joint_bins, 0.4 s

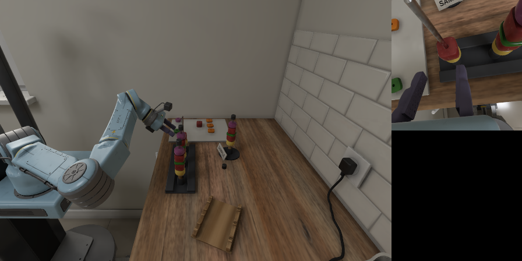R joints 37 87 110 126 99 -124 124, 574 102 107, 74 1 -67, 2 -100 0, 44. Torso joints 500. Camera 668 -561 503, 0 87 -50, 100 0 1

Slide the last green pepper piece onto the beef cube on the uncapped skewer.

99 126 116 128 120 131 139 157 125
